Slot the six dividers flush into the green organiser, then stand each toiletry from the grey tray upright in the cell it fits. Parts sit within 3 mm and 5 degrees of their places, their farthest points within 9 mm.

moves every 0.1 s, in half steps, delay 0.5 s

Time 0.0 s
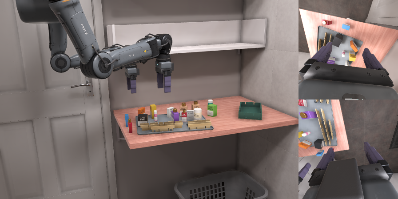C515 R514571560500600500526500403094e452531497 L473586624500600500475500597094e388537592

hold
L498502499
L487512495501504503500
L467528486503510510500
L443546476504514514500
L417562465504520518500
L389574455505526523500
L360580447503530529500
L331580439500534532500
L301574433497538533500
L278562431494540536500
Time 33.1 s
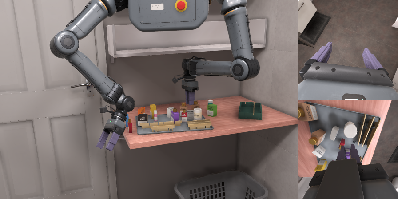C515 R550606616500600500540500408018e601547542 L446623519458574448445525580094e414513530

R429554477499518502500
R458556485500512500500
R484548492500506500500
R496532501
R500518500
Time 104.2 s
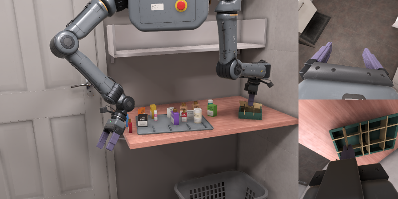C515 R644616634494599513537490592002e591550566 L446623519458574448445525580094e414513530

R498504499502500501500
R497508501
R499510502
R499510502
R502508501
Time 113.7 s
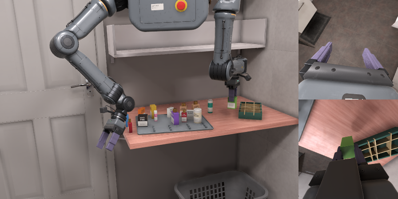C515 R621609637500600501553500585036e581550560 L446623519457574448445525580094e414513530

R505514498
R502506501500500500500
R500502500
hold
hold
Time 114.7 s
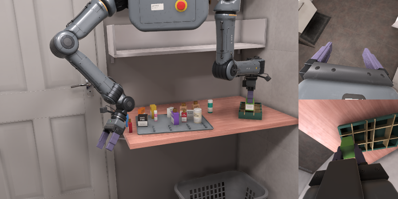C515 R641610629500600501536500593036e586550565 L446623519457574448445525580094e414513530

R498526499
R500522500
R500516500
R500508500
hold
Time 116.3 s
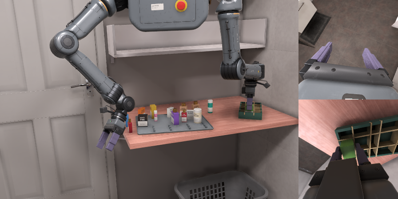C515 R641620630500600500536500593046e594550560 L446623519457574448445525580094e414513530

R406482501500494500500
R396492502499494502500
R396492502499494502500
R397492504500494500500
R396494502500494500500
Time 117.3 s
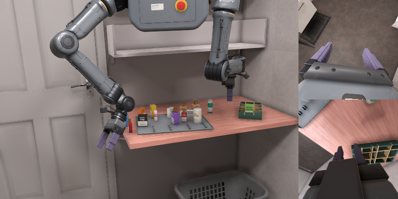C515 R609606631501600500530500596035e574549553 L446623519457574448445525580094e414513530

R397502504501494503500
R403510504499494502500
R415522502500494500500
R444532504
R474536502499498502500
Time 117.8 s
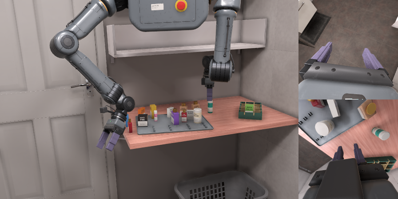C515 R581605631501600500524500597035e576549546 L446623519457574447445525580094e414513530

R491528501
R497518501
hold
R502502501
hold
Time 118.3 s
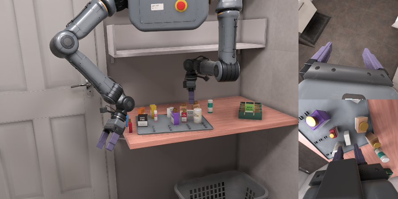C515 R557609632501600500519500598035e585550550 L446623519457574448445525580094e414513530

hold
R500514500500498500500
R501530498
R503536499
R502536501
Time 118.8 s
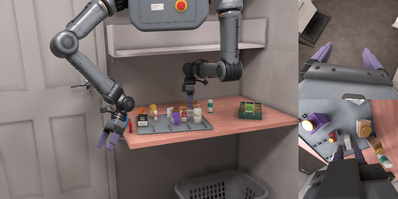C515 R556613632500600500519500598035e587550552 L446623519457574448445525580094e414513530

R499534502
R499528502
R500516500
hold
hold
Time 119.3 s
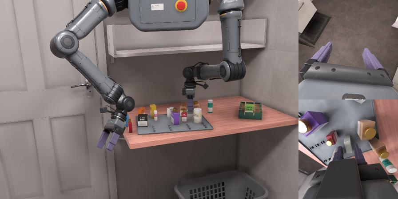C515 R556620632500600500518500598035e591550554 L446623519458574448445525580094e414513530

R498500499500500500481
hold
R500500500
hold
hold
hold
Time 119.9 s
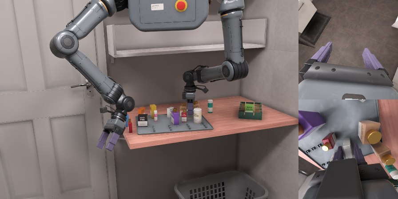C515 R556625632500600500518500598035e595550556 L446623519457574448446525580094e414513530

R500496500
R500480500
R504464501
R528456505
R556458509500502500500
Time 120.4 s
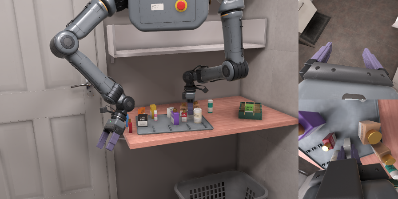C515 R556625632500600500518500598018e595550556 L446623519457574448445525580094e414513530

R584470514501504498500
R600486518501506498500
R607492521500506500500
R605494522500506500500
R603494521500506500500
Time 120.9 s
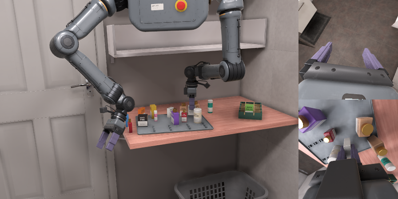C515 R560617633500600500518500598018e590550553 L446623519457574448445525580094e414513530

R605492522500506500500
R607492522501508498500
R607492522499506497500
R607492521499506497500
R605492522501506498500
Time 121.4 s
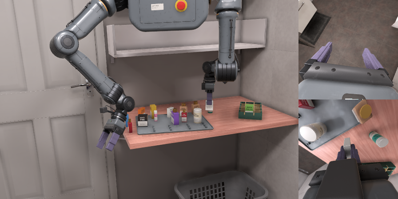C515 R587613638499600500523500597018e584550553 L446623519457574448445525580094e414513530

R607492521500506500500
R605490522500506500500
R603490521501506498500
R595494518501506498500
R574504513
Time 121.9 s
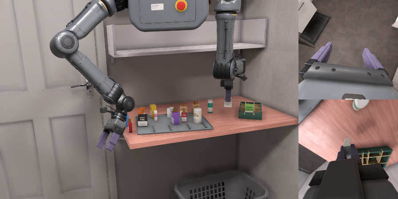C515 R617611644500600500529500596018e585550565 L446623519458574448445525580094e414513530

R547512510500502500500
R522516503500502500500
R506512502
R501508498
hold
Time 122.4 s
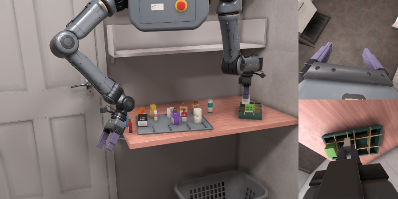C515 R644609649500600500534500594018e599547577 L446623519458574448445525580094e414513530

hold
hold
R499510502
R499520502
R500524500
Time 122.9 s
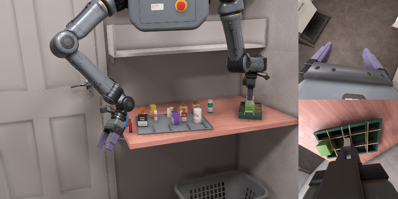C515 R649612650500600500535500594018e606546578 L446623519457574448445525580094e414513530

R500526500
R500526500
R501524498
R500522500
R500518500
hold
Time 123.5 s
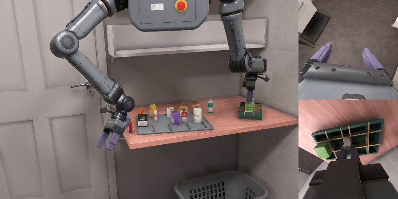C515 R649616650500600500535500594018e608545577 L446623519458574448445525580094e414513530

R500502500
hold
hold
R500500500500500500510
hold
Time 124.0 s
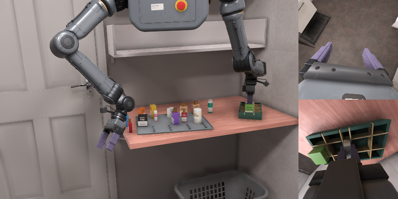C515 R649622650500600500535500594018e612544576 L446623519458574448445525580094e414513530

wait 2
R500496500
R500480500
R496464501500502500518
R477450505500508500500
R454446509500516500500
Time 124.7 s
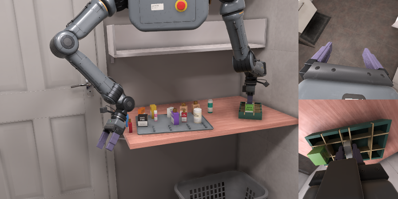C515 R649623650500600500535500594028e612544576 L446623519457574448445525580094e414513530

R426464517500526500500
R405484522500534500500
R395494523498536499500
R394494524500538500500
R396492525500538500500
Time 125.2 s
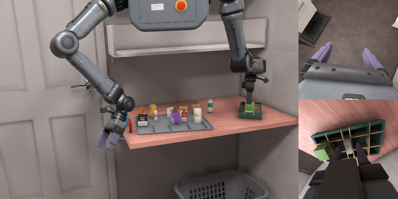C515 R647615651500600500538500593046e607546577 L446623519458574448446525580094e414513530

R397492523499538502500
R398494524499536502500
R404494521500532500500
R424494516500526500500
R447498511500516500500
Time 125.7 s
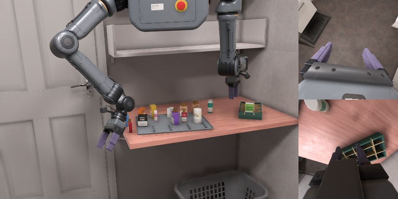C515 R622610656500600500564499577046e592549575 L446623519457574448445525580094e414513530

R470502508500508500500
R486506504
R497506501
hold
hold
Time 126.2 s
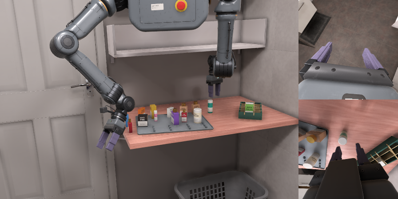C515 R596608662500600500585500552046e586549574 L446623519457574448445525580094e414513530

hold
R500514500
R500528500
R500532500
R500532500
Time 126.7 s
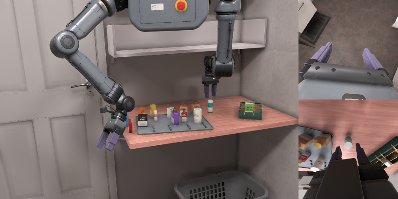C515 R592609663500600500587500549046e586549574 L446623519457574448445525580094e414513530

R500530500
R500526500
R502516501
hold
hold
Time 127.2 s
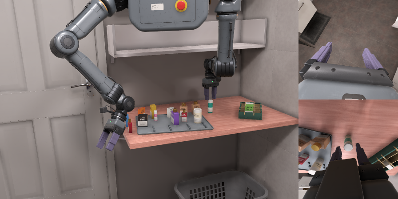C515 R592614663500600500587500549046e588549575 L446623519458574448445525580094e414513530

R498500499500500500481
hold
hold
hold
R500496500
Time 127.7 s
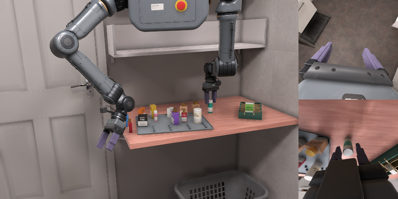C515 R592619663500600500587500549046e590549575 L446623519457574448445525580094e414513530

R500482500
R504466499
R521454501
R544448503
R570462505500502500500
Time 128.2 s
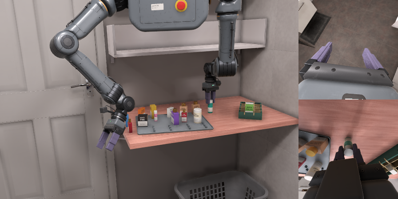C515 R592619663500600500587500549029e590549575 L446623519457574448445525580094e414513530

R591482506500504500500
R602490506500504500500
R604490507500504500500
R602492506500504500500
R602492506500504500500
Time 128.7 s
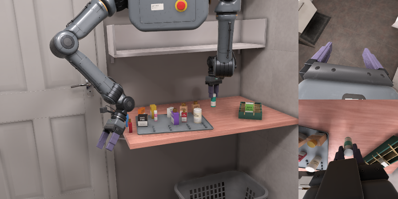C515 R598608663500600500587500549029e587549575 L446623519457574448445525580094e414513530

R604490507500504500500
R603490508501504498500
R601490508501504498500
R600492505
R598492505500504500500
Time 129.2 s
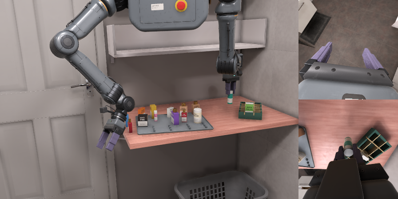C515 R626606665500600500589500546029e593547582 L446623519458574448445525580094e414513530

R589492506
R566502506
R541514504501502498500
R519516500
R506512500
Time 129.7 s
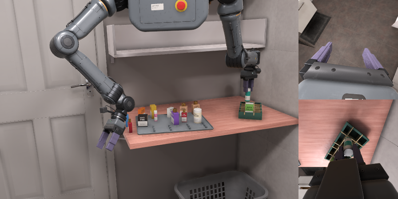C515 R654603667500600500590500543029e607541590 L446623519458574448445525580094e414513530

hold
hold
hold
R499510497
R499520497
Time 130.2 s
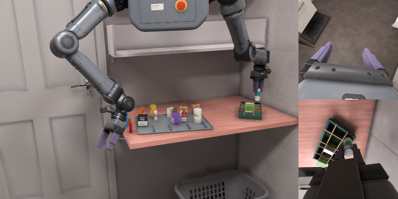C515 R667605668500600500591500541029e618535595 L446623519458574448445525580094e414513530

R501524498
R502524501
R502526501
R500526500
R497522501
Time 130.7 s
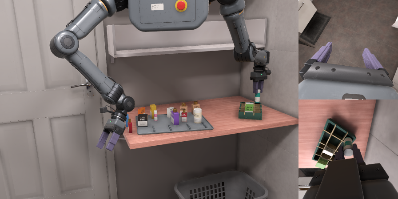C515 R667607667500600500591500541029e619535595 L446623519457574448445525580094e414513530

R499516502
R500508500
hold
hold
hold
